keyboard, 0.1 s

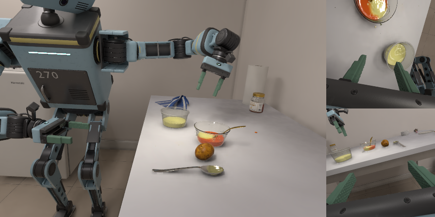R -267 294 666, 99 0 -11, -11 0 -99, 110. L 183 168 854, -31 94 -15, -95 -31 7, 60. Camera 1074, 1 28 96, 100 -5 0

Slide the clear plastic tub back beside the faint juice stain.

-
